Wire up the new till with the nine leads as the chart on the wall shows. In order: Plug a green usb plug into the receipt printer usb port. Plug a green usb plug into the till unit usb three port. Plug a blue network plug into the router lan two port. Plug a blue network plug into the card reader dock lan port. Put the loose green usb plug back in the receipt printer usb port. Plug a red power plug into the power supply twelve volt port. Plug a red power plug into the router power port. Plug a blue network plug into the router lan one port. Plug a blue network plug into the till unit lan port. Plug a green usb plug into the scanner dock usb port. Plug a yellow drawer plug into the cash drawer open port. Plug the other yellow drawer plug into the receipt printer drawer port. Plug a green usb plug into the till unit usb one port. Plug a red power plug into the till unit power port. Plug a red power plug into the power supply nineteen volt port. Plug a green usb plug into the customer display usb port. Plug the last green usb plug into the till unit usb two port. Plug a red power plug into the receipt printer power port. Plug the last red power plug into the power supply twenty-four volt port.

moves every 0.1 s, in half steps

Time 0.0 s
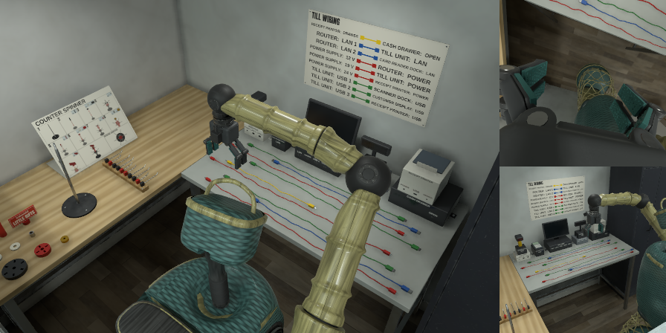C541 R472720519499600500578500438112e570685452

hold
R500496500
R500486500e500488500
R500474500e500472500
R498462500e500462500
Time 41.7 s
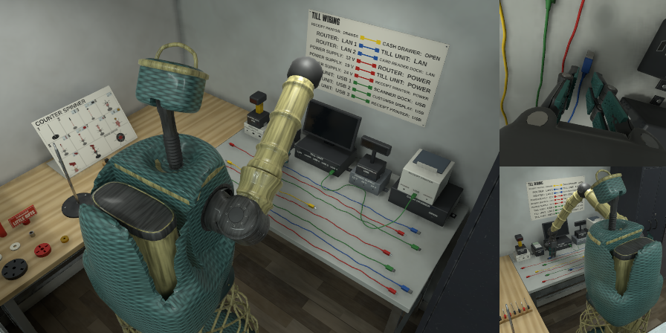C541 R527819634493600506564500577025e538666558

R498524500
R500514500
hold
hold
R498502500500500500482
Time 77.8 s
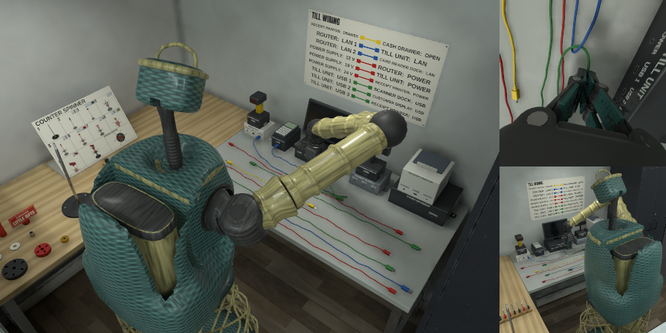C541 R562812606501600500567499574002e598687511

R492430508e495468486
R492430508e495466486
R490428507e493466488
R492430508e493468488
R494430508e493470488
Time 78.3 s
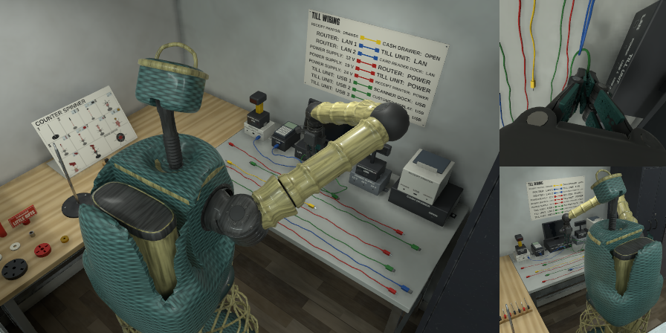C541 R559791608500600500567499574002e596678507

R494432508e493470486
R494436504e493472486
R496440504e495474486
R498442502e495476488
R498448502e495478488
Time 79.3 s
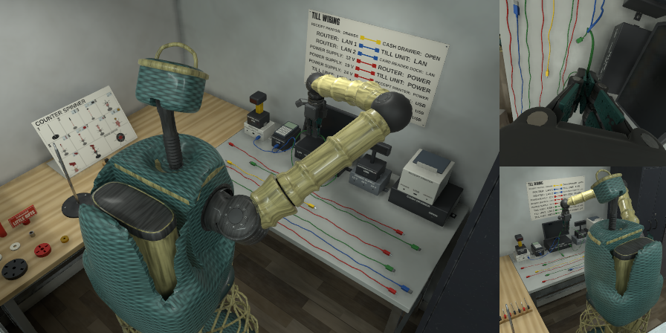C541 R558759609500600500567500574002e593665499

R500446500
R498446500
R498446500e495484490
R498446502
R500448502
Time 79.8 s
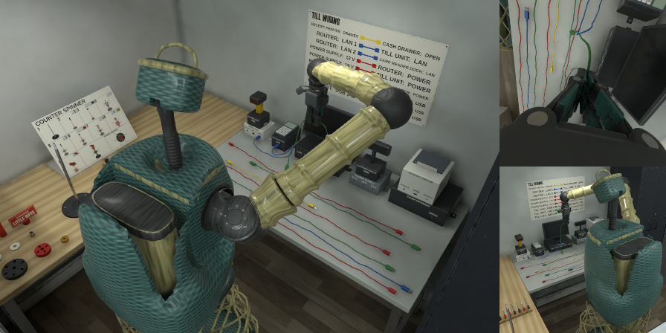C541 R558744609500600500567500574002e591659496

R500448500
R498448500e495486490
R498454500
R500474500
hold
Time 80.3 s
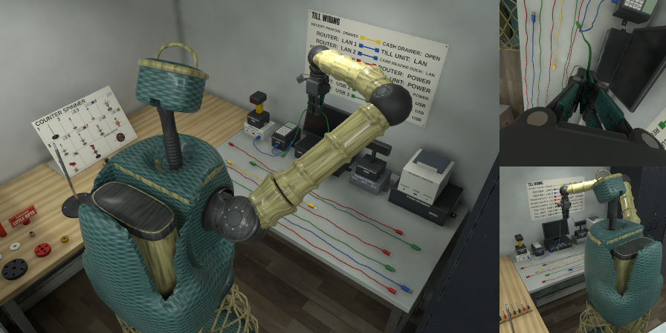C541 R558732609500600500567500574002e589655494

hold
hold
hold
hold
hold
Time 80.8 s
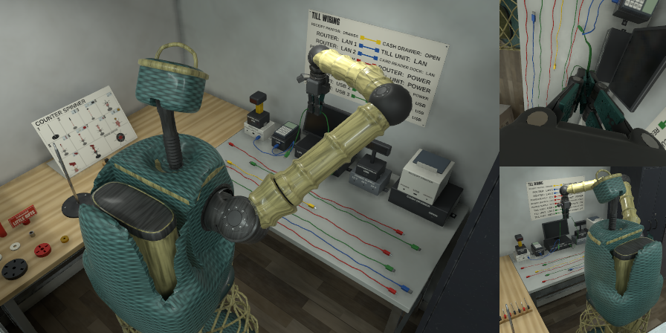C541 R558732609500600500567500574002e589655494

hold
hold
hold
hold
hold
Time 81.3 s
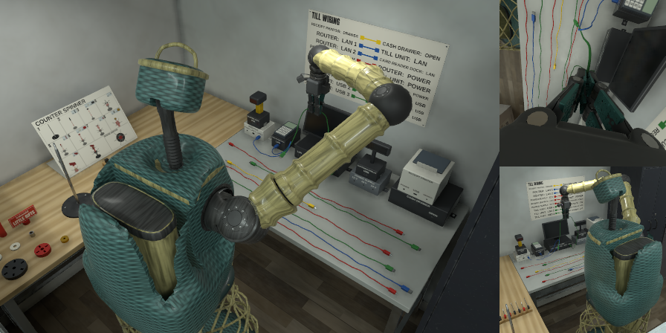C541 R558732609500600500567500574002e589655494

hold
hold
hold
hold
hold
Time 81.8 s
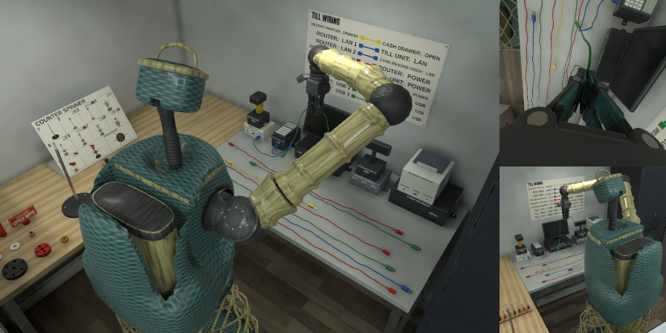C541 R558732609500600500567500574002e589655494

hold
hold
hold
hold
hold
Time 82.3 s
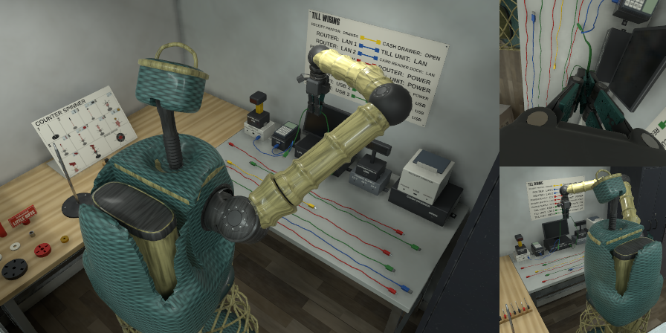C541 R558732609500600500567500574002e589655494

hold
hold
hold
hold
hold
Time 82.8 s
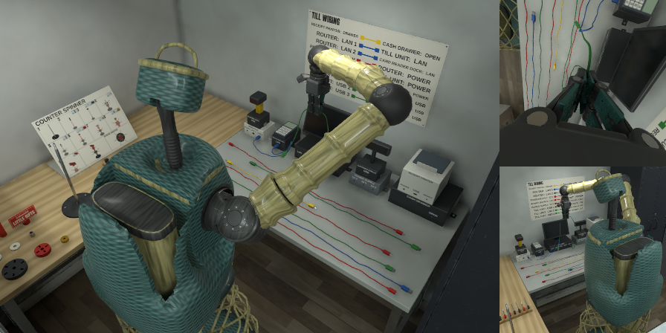C541 R558732609500600500567500574002e589655494

hold
hold
R495496518
R490492535
R485492545
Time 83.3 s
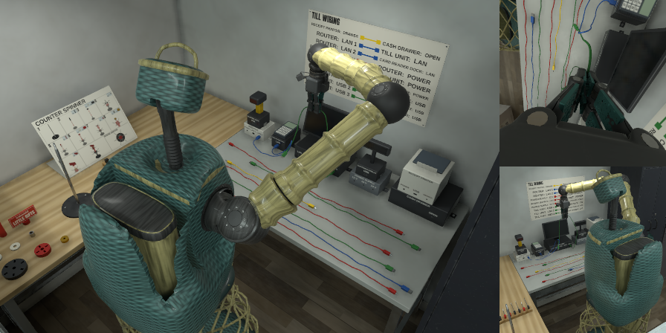C541 R558732612500600500567500574002e587655497

R485490547
R485484543502500500500
R484478537e484500531
R484472531
R484470527
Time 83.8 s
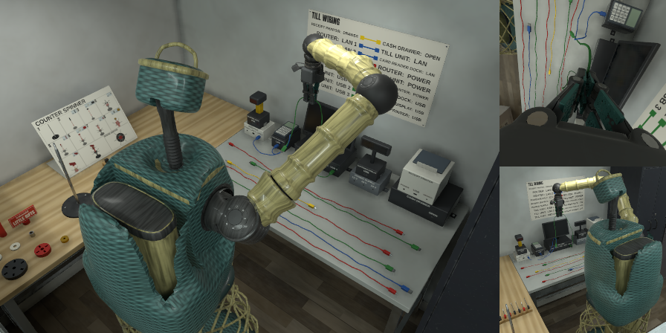C541 R554727624500600500567500574002e582654507

R485470523
R485472521
R491482511
R496494504
hold
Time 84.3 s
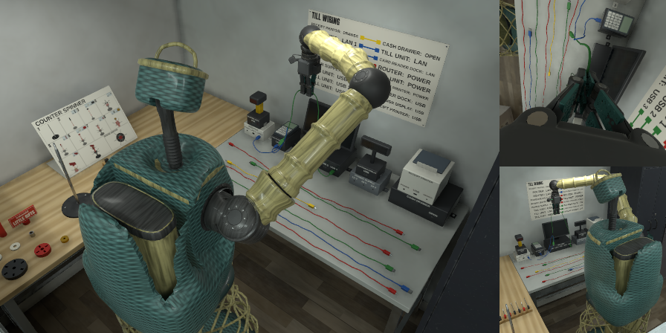C541 R551721628500600501567500574002e578652510

hold
hold
hold
hold
hold
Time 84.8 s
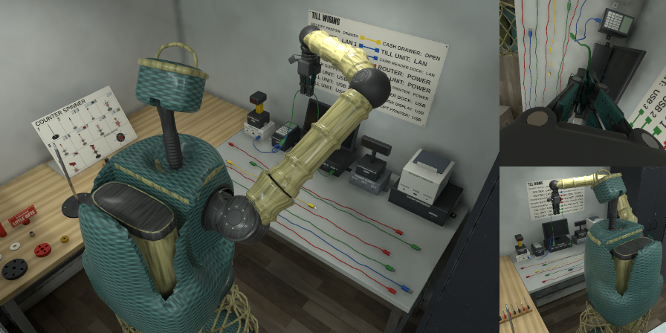C541 R551722628500600501567500574002e578652510

hold
hold
hold
hold
R511496491
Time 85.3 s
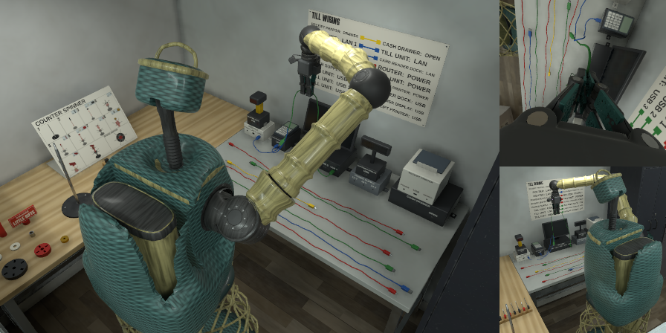C541 R551722628500600501567500574002e578652510

R521494479
R526492473e520504473
R528492474e520506473
R526492475e516502473
R526492475e514500473
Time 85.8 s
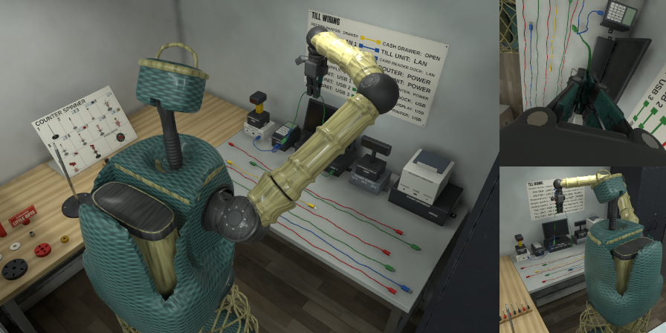C541 R557720622500600501567500574002e583653503

R526492473e514500473
R526492473e514500473
R526492475e514500473
R526492475e514502475
R526492475498500500500
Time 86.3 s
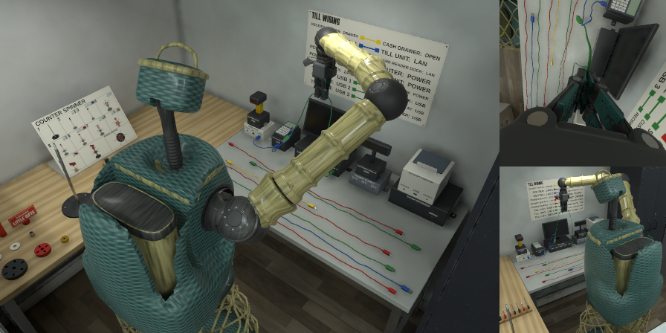C541 R565718615500600501567500574002e586653495

R526492473
R526494475
R523494477
R513494487
hold
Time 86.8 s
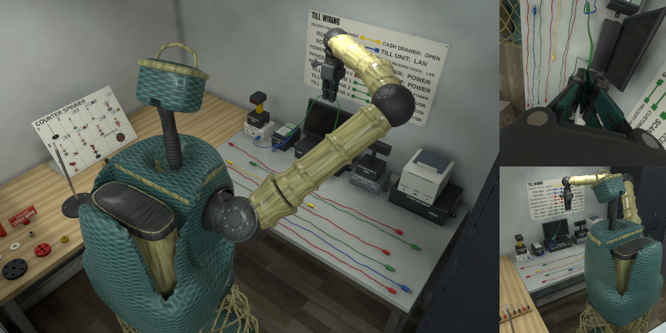C541 R571716609500600500567500574002e589653489

hold
hold
hold
hold
hold
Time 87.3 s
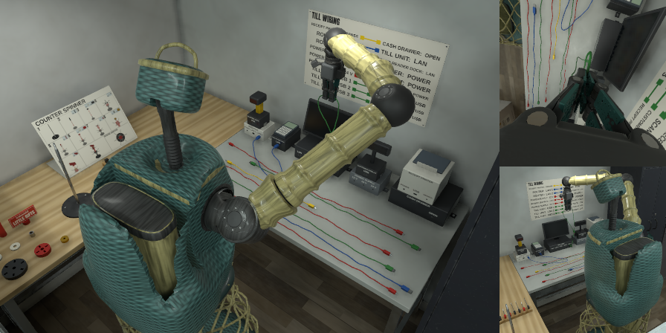C541 R571716608500600500567500574002e589653489

hold
hold
hold
hold
hold
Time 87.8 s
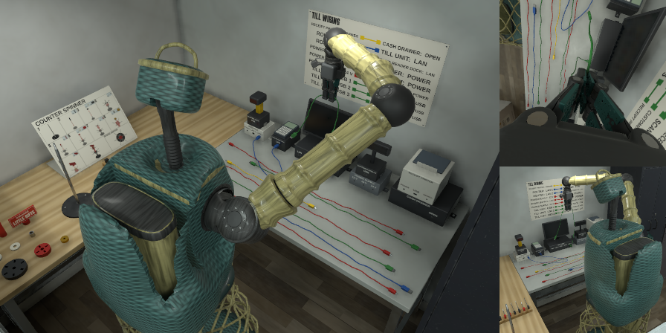C541 R571716608500600500567500574002e589653489

hold
hold
hold
hold
hold
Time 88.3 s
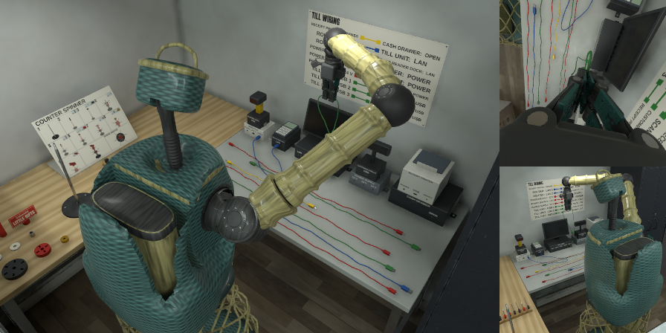C541 R571716608500600500567500574002e589653489

hold
hold
hold
hold
hold
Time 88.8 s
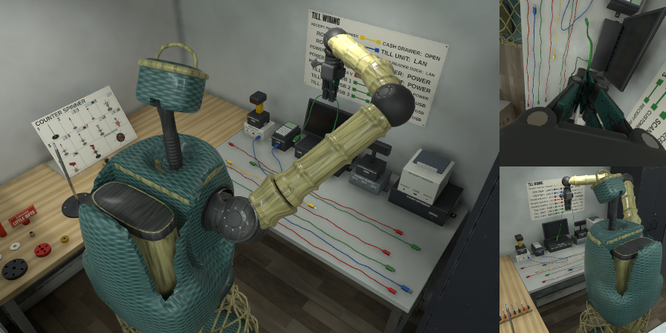C541 R571716609500600500567500574002e589653489

hold
hold
hold
hold
hold
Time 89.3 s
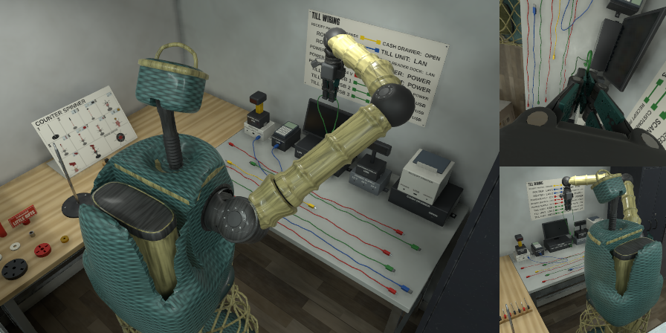C541 R571716609500600500567500574002e589653489

hold
hold
hold
hold
hold
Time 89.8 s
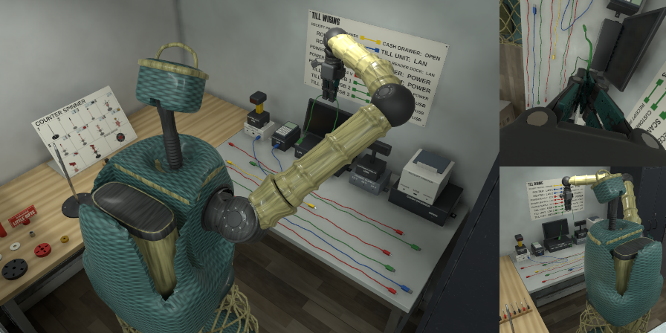C541 R571716609500600500567500574002e589653489

hold
hold
hold
hold
hold
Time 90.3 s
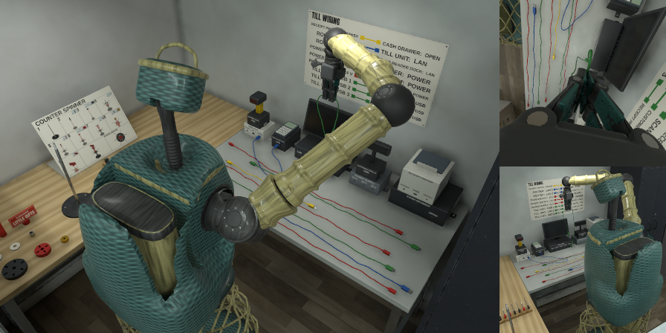C541 R571716609500600500567500574002e589653489

hold
hold
hold
hold
hold
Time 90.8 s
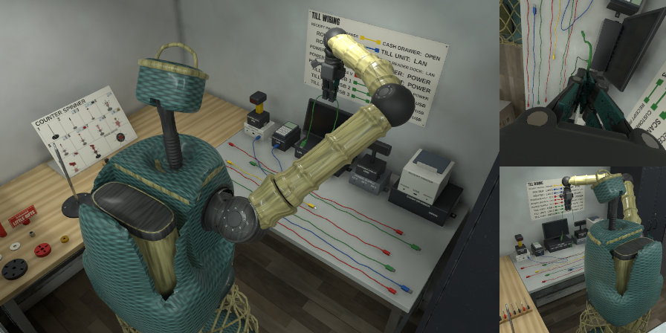C541 R571716609500600500567500574002e589653489

hold
hold
hold
hold
hold
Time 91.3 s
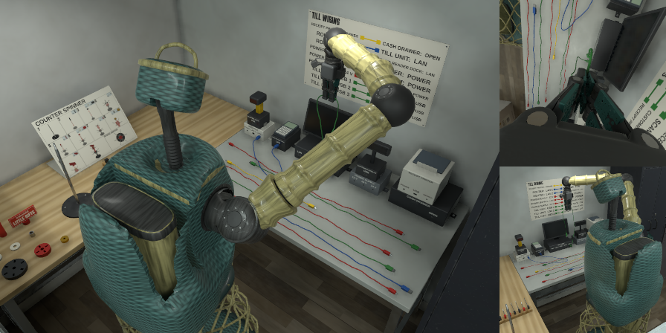C541 R571716609500600500567500574002e589653489

hold
hold
hold
hold
hold
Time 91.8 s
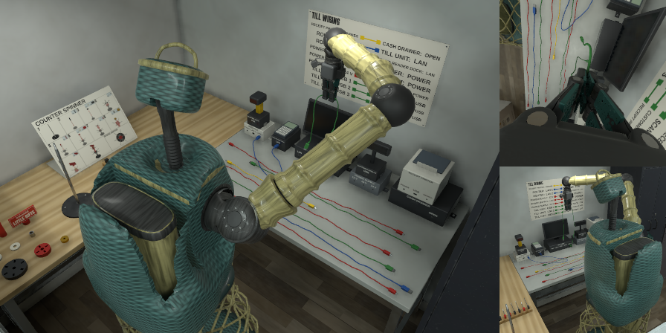C541 R571716609500600500567500574002e589653489

hold
hold
hold
hold
hold
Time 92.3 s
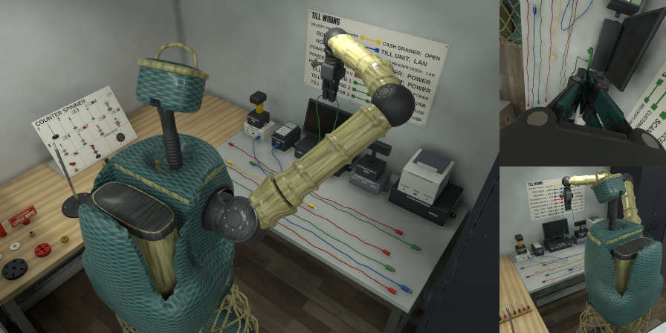C541 R571716609500600500567500574002e589653489

hold
hold
hold
hold
R500518492
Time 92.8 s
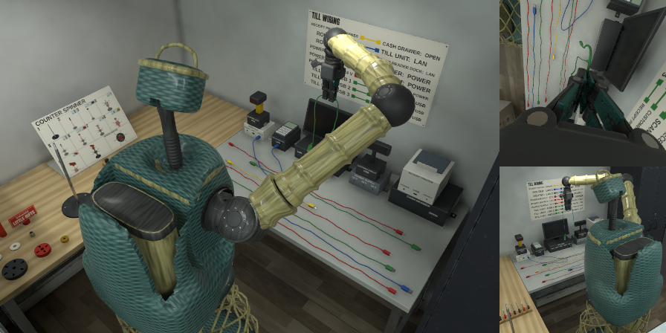C541 R571716609500600500567500574002e589653489

R503538482e517516485
R504554474e523522479
R506562472e523522477
R504566470e521522477
R502564470500498500500e521524479
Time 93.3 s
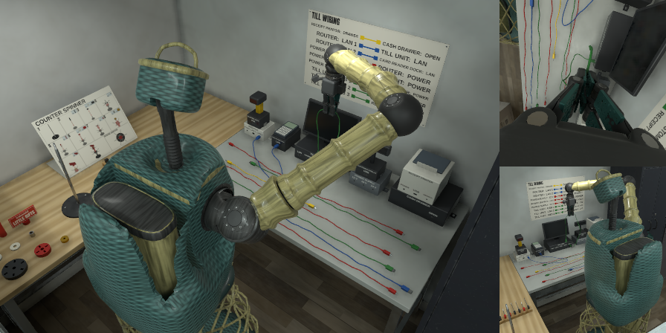C541 R572731602500600500567500574002e594658484

R504562472e519522479
R506564472e519522481
R506564470e519524481
R506562470e519524479
R508562470e517524481
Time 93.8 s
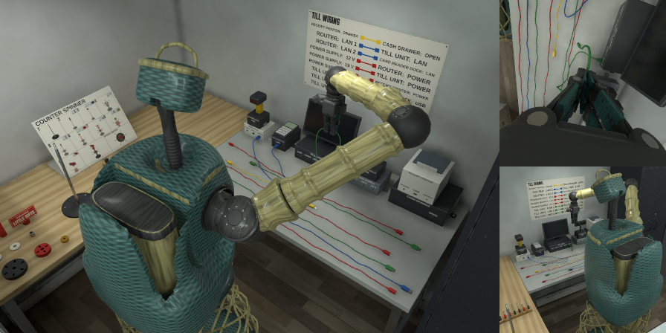C541 R573749594500600500567500574002e599665479

R512562469e517526479
R516560469e520528475
R522558469500498500500e520528475
R526556467e520528473
R530554468500496500500e518528471
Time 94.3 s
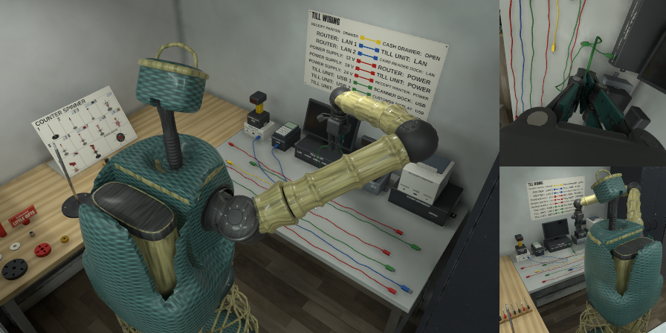C541 R579765585500600500566500575002e604672472

R532552468e518528471
R532552468500498498500e518530469
R532554468500496498500
R532552468
R534550468500498500500
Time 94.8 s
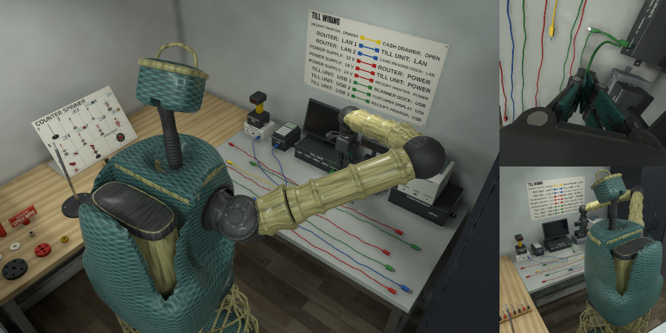C541 R588780576500600500564499577002e608680465

R534552468500498500500
R534552468500496500500e514532471
R536552468e514534471
R536550468500498498500e512530471
R536550468500496498500
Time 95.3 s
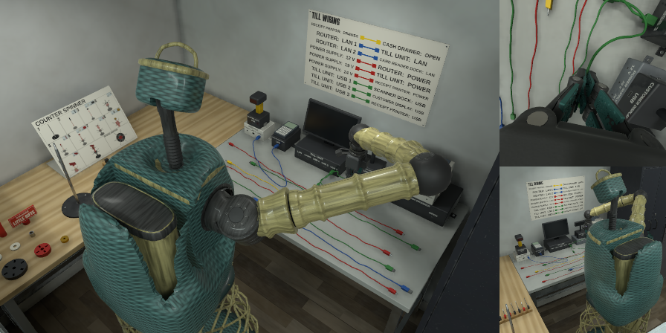C541 R598794567500600500562500579002e612688457

R536550468
R536548468500498500500
R536550468500496500500
R536550468e508530474
R536550468500498500500e508532474
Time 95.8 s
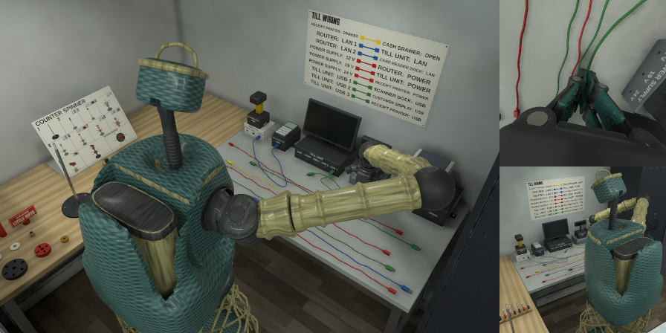C541 R608809558500600500559500581002e614696450

R536548468500498500500e505528476
R532544472500498498500
R525534479500498498500
R513518489
hold
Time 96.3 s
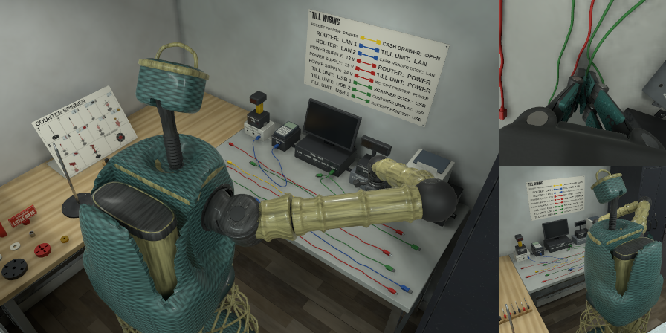C541 R616819551501600500558500582002e614701446

hold
R500498500
R502498500500498500500
R510488495500490500500
R521474489500482500500
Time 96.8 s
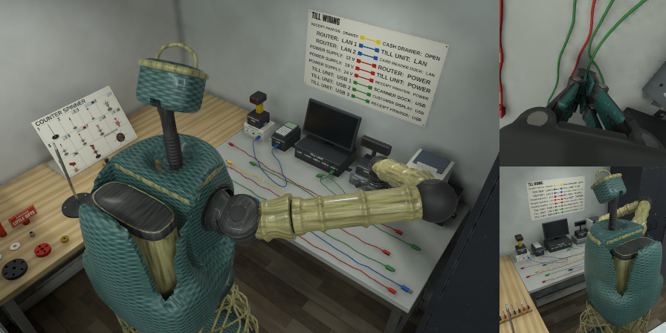C541 R617818551501600500555499584002e614701445

R527466486500478500500
R531464484500476500500
R533468484500472500500e498504468
R535472484500470500500e498506468
R535488484500468500500e499508478
